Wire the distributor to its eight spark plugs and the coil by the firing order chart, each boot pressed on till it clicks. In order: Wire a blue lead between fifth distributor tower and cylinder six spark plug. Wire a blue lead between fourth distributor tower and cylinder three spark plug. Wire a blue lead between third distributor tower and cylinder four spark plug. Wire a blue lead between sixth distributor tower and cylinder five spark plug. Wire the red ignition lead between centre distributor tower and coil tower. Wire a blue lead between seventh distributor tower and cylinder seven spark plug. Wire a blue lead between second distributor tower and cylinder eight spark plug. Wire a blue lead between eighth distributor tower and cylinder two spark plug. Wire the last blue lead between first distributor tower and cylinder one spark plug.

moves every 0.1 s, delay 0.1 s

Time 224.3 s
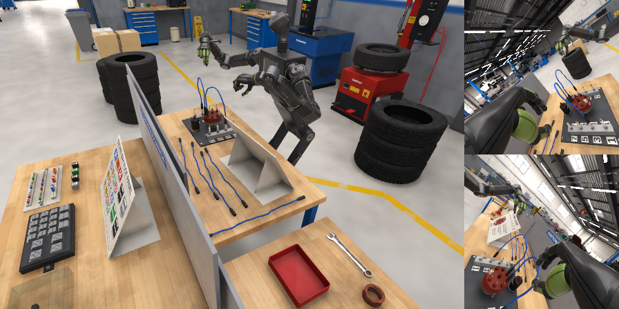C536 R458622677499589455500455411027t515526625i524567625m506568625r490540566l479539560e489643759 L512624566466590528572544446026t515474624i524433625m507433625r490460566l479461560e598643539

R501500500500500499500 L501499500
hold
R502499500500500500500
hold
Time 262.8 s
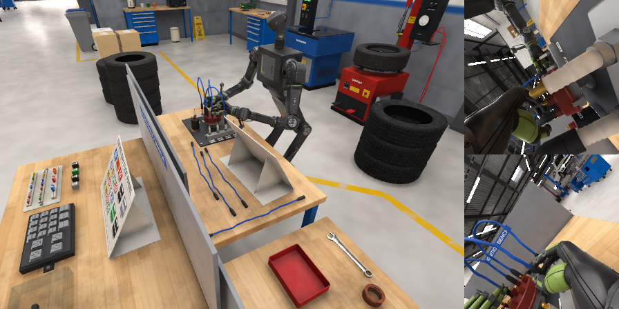C536 R461691667502496400400500498008t520536624i530558626m506560627r490543556l478542551e532689772 L471679620401511497503504400026t515474625i523432626m506433625r490460566l479461560e590689598

R501502499t495493500i494507499m499506498r500498506l501498507 L529487499502499499500
R500500500t495491500i496509499m499508499l500499505 L532484499504499496500
R499498502t495490500i498508499m499507499r500500502 L531483498506498494500
R500494507t499495500i499504500m500503500r500500502l500500502 L526483498509497491500
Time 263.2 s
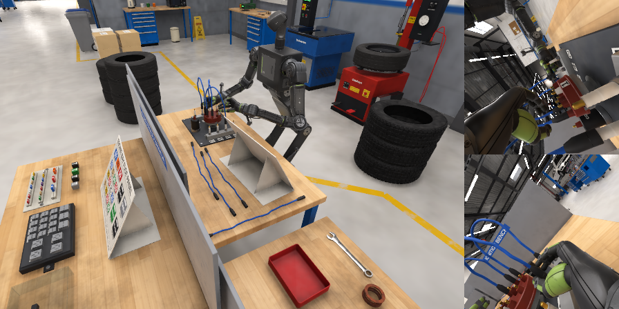C536 R461691667502498400400501498022t515529624i524566625m506566625r490541562l478540557e531688772 L483673619401515496505508400026t515474625i523432626m506433625r490460566l479461560e601687595

R500494514t500499500r500500502 L522484497511497489500
R500492523500499501500i500499500r500500502 L519484496512497487500
R501490528501499502500i500499500r500500502l500500501 L517485496513496487500e508491490
R501487528503498504500m500499500 L517485496513496487500e507492492
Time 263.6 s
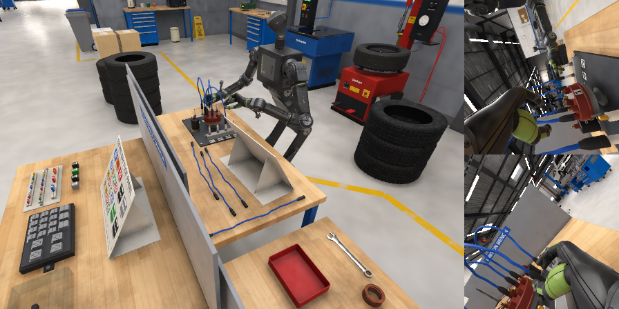C536 R460689674503498400400500497027t515526624i524568625m506568625r490541565l478540559e531685778 L492668618405532495513522403026t515474625i523432626m506433625r490460566l479461560e608682589

R501484525505496506500l500499501 L517485495513496486500
R501482518507494509500 L516483494513496486500
R502481512509493511500 L515482492513496486500
R502480508510493513500 L513479488513496486500
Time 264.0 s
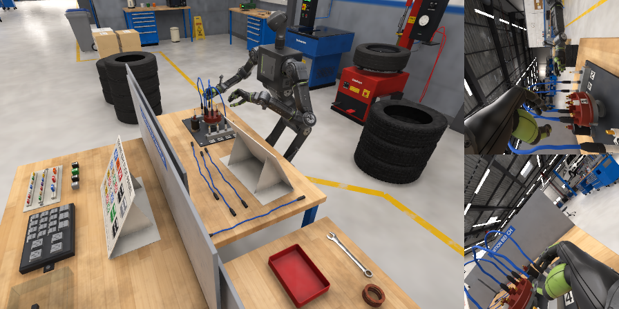C536 R460683684509507401401490490026t515526624i524567625m506567625r490540566l478539560e528674790 L500662616414551497525536410026t515474625i523432626m506433625r490460566l479461560e611678584

R502481506510492513500e483471515 L511475484513496486500
R503481505510492513500e482469514 L509471481513496486500
R503480505511492513500e482466514 L507469478512496486500
R503481505511492513500e483464512 L507468476512496485500
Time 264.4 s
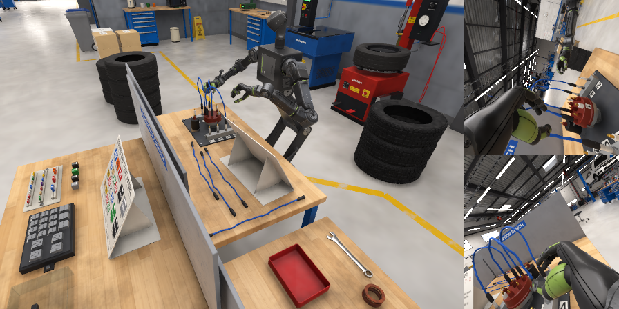C536 R461676686517522404406476478026t515526624i524567625m506567625r490540566l478539560e520661797 L504653610425566502537545419026t515474625i523432626m506433625r490460566l479461560e610670577

R503480505510492514500e484463510 L507467476512496485500
R503481506510492514500e486463509 L506468476511496486500
R503480506510492513500 L506469476511496486500
R504480505510492513500 L507468476512496485500
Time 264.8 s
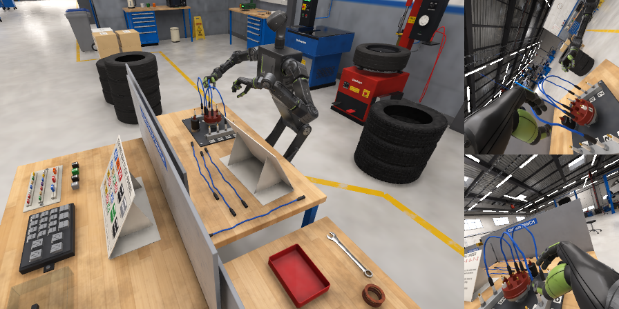C536 R462668690522543412417461460026t515526624i524567625m506567625r490540566l478539560e513645801 L508639599443581512554548431026t515474625i523432626m506433625r490460566l479461560e606658568

R504480505511492513500 L507468476512496486500
R504480505511492513500 L506471479510497487500
R504481505510492513500 L505477482508497489500
R504481506510492514500 L504483487506498493500
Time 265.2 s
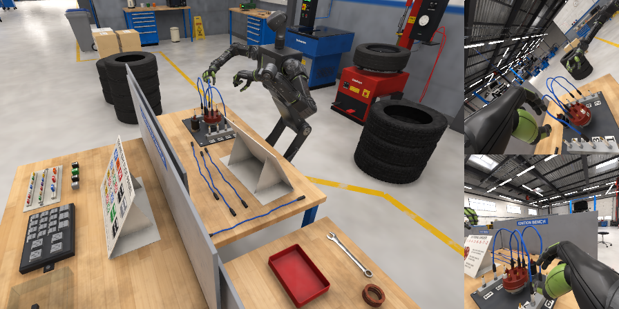C536 R463660692522560423431454444026t515526624i524567625m506567625r490540566l478539560e509629803 L511626589459588523567546442026t515474625i523432626m506433625r490460566l479461560e600647562

R504480506510492514500 L503489493504498496500
R503479505510492513500 L502494497502499498500
R501478505509492513500 L501497499500500499500
R498475505508491513500 L501499500
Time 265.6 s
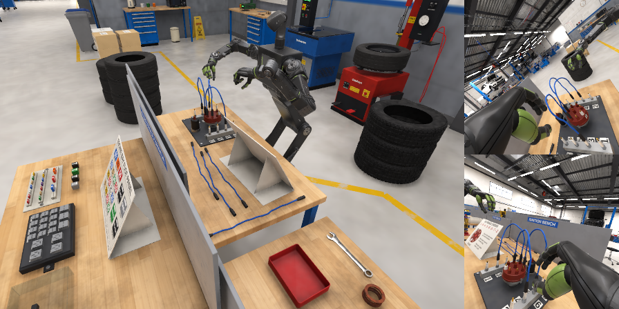C536 R464652694517574435448451430026t515526624i524567625m506567625r490540566l478539560e509622804 L512623586464589527571545446026t515474625i523432626m506433625r490460566l479461560e598643561

R495472504508490513500
R493469503507489513500
R493468503506489514500
R493468503506488513500
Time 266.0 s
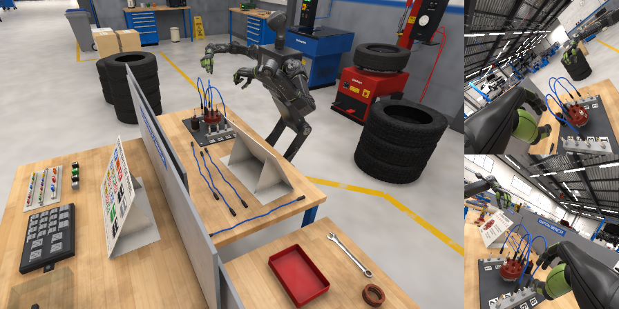C536 R461642696512582445467451420026t515526624i524567625m506567625r490540566l478539560e506627801 L512623586464589527571545446026t515474625i523432626m506433625r490460566l479461560e598643561

R494469502506488513500
R495472502506490511500
R497476502505492510500
R498483501503494507500
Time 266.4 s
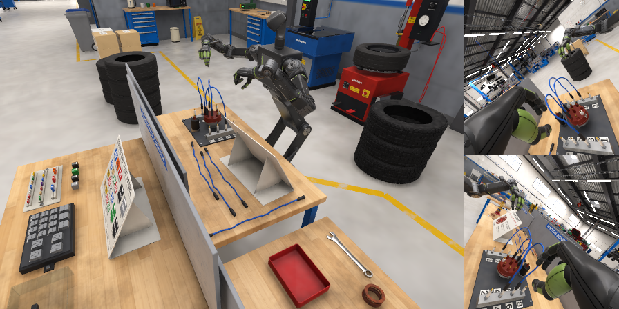C536 R457628697504589454492454411026t515526624i524567625m506567625r490540566l478539560e496633793 L512623586464589527571545446026t515474625i523432626m506433625r490460566l479461560e598643561

R499489501502496504500
R500494501501498502500
R501497501500499501500
hold
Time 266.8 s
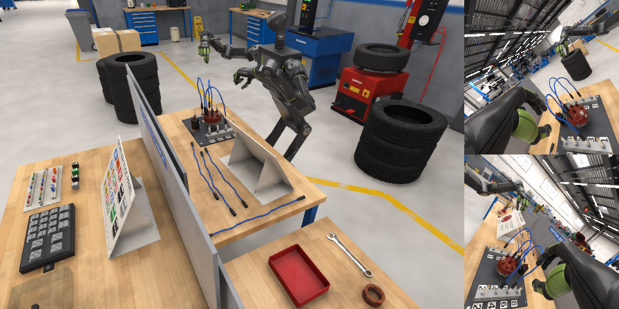C536 R456624697501590457499457410026t515526624i524567625m506567625r490540566l478539560e491633788 L512623586464589527571545446026t515474625i523432626m506433625r490460566l479461560e598643561

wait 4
L501499502
hold
hold
hold
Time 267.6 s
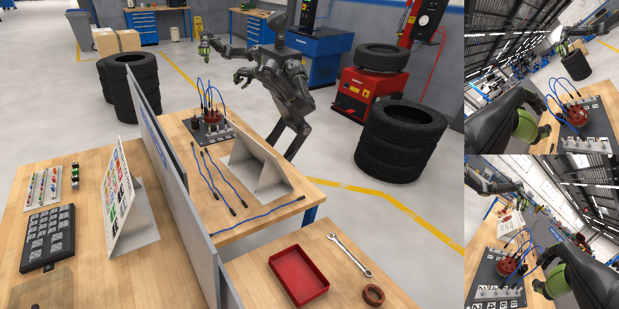C536 R456624697501590456499456410026t515526624i524567625m506567625r490540566l478539560e491633788 L512623587464589527571545446026t515474625i523432626m506433625r490460566l479461560e598643561

B500502499
B501506498
B503513495
B505521493
B506529490
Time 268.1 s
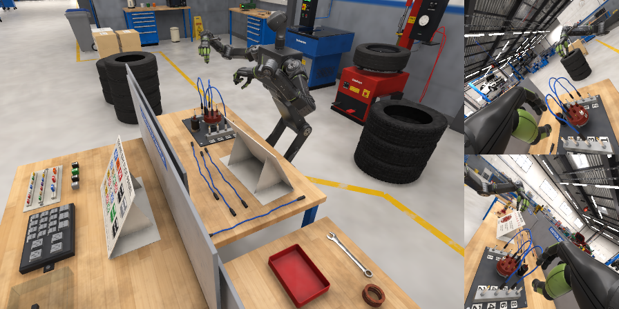C536 R457624697501590456499456410026t515526624i524567625m506567625r490540566l478539560e493633786 L512622586464589527571545445026t515474625i523432626m506433625r490460566l479461560e597643558

B507536488
B509542485
B510546484
B511551482
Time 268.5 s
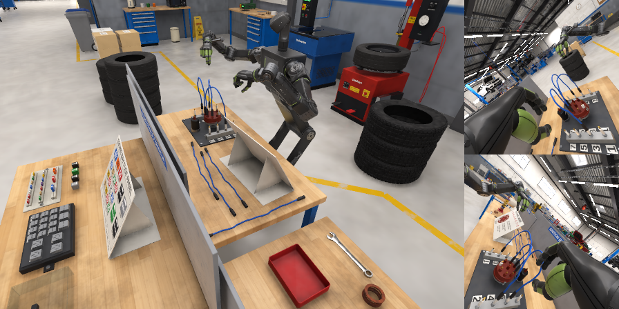C536 R460624687499590456496456410026t515526624i524567625m506567625r490540566l478539560e499633775 L512623575465589528569545443026t515474625i523432626m506433625r490460566l479461560e597643543

B513556480
R501499499 B514559479
B514561479
B514564478
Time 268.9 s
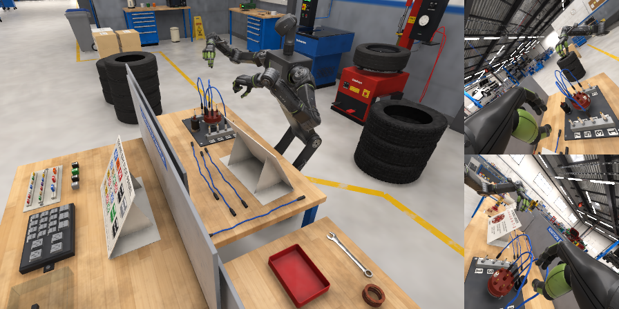C536 R466624670497590456490456411026t515526624i524567625m506567625r490540566l478539560e510633756 L510623554467589530565545439026t515474625i523432626m506433625r490460566l479461560e593643519

B515565477
B515565477
B515565477
B514564477
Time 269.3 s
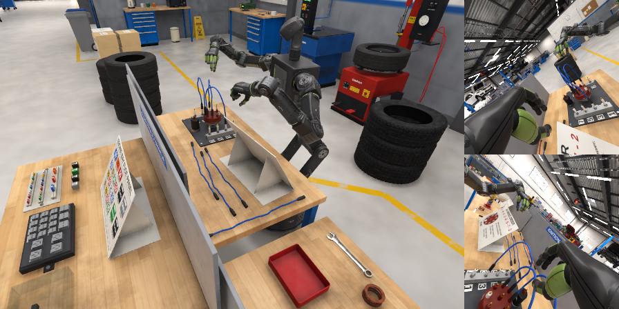C536 R471624649494590457484456411026t515526624i524567625m506567625r490540566l478539560e521633733 L508623531469589533561545435026t515474625i523432626m506433625r490460566l479461560e588643491

B514562478
B513560479
B512556480
B511551482
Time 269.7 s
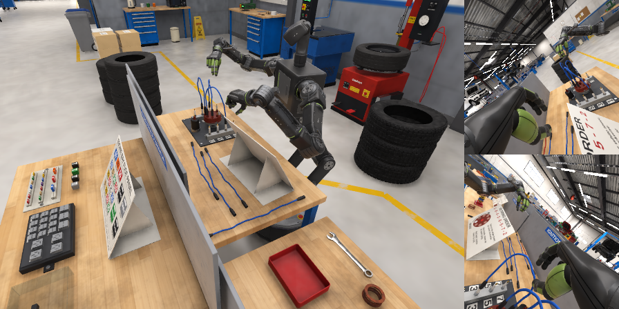C536 R474624632491590457479456412026t515526624i524567625m506567625r490540566l478539560e530633710 L504623512471589535557545431026t515474625i523432626m506433625r490460566l479461560e581643464

B510545484
L501498503 B509540486
B508534488
B506527490
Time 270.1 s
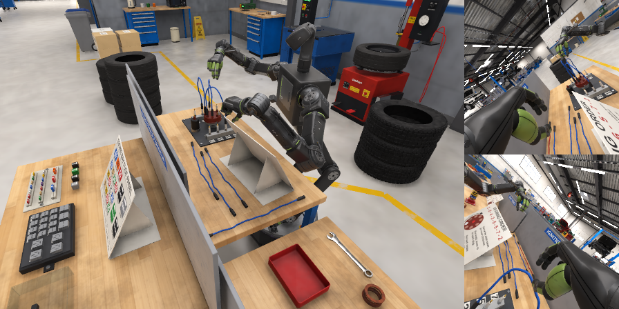C536 R477624616489590458475456414026t515526624i524567625m506567625r490540566l478539560e536633693 L500623494473589536553545429026t515474625i523432626m506433625r490460566l479461560e574643445

B504520493
B503514495
hold
hold
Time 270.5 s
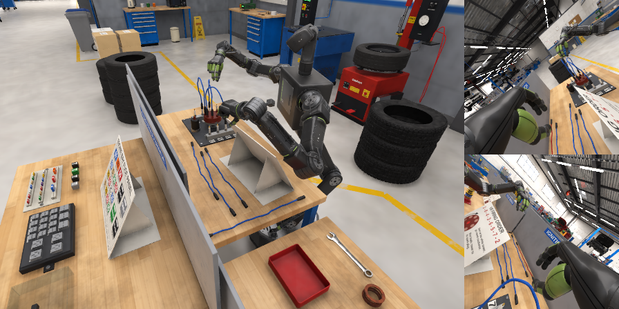C536 R477624608488590458472456414026t515526624i524567625m506567625r490540566l478539560e538633685 L497623485474589537551545427026t515474625i523432626m506433625r490460566l479461560e571643436

hold
hold
hold
hold
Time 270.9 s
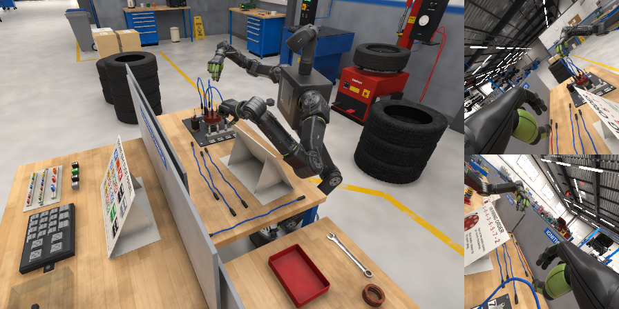C536 R477624609488590458472456415026t515526624i524567625m506567625r490540566l478539560e538633684 L497622486474589537551545427026t515474625i523432626m506433625r490460566l479461560e571643435

hold
hold
hold
L498505490500496499500
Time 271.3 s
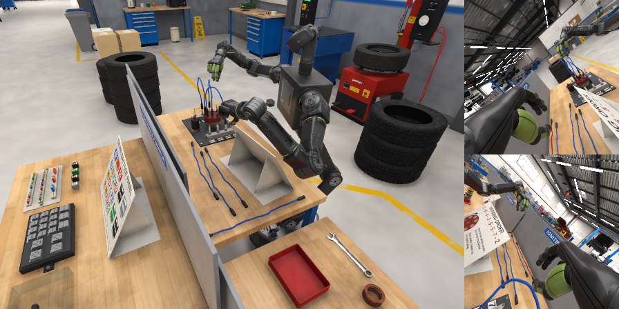C536 R477624608488590458472456414026t515526624i524567625m506567625r490540566l478539560e538633684 L497623486474589537551545427026t515474625i523432626m506433625r490460566l479461560e571643435

L493513477499492499500
L490520467499488498500
L488523461499486498500
L487525457499484497500
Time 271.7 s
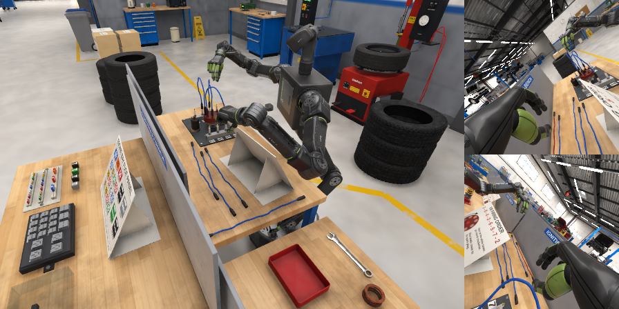C536 R477624608488590458472456415026t515526624i524567625m506567625r490540566l478539560e538633684 L494628478472590533559544432026t515474625i523432626m506433625r490460566l479461560e575644434

L486526456499484497500
L485526456499484497500
L485526455498483497500
L486526456498483498500
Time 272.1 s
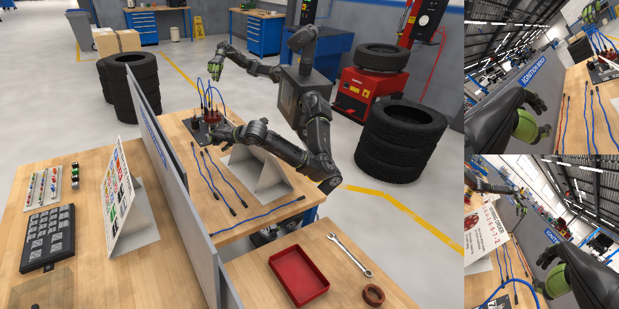C536 R477624608488590458472456414026t515526624i524567625m506567625r490540566l478539560e538633684 L487639458469591526575540448026t515474625i523432626m506433625r490460566l479461560e582644433

L487527458498483498500
L488528463499483497500
L491529470499483497500
L494532480499483497500
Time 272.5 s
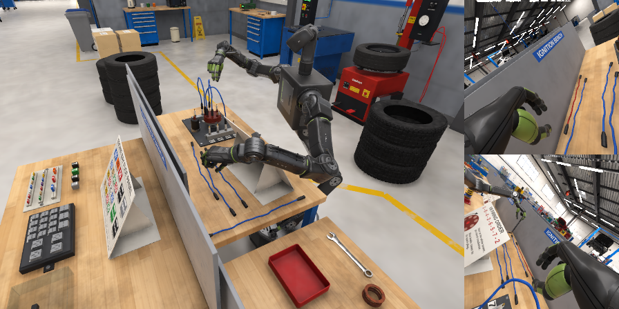C536 R477624608488590458472456414026t515526624i524567625m506567625r490540566l478539560e538633684 L482649442467593517586537465026t515474625i523432626m506433625r490460566l479461560e584646433

L497533487498482497500
L499535492498481497500
L501535495498481497500
L501535497499481497500
